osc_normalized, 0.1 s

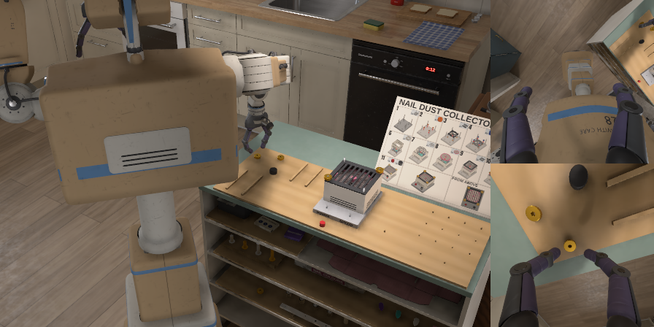R 447 -391 59, 0 0 -100, -37 93 0, 37, tips 0 -27 146, 0 27 146. L 275 72 559, 0 0 -100, 0 -100 0, 126, tips 0 75 146, 0 -74 147. Base. Camera -1206 6 1148, 81 -17 -56, -22 -97 -2

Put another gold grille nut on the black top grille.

[0.001, 0.000, -0.007, 0.000, 0.001, -0.042, 0.41, 0.000, 0.000, 0.000, 0.000, 0.000, 0.000, 0.000, 0.000, 0.000, 0.000, 0.000, 0.000, -1.00, 0.000, 0.000, 0.000, 0.000, 0.000, 0.000, 0.000, 0.000, 0.000]
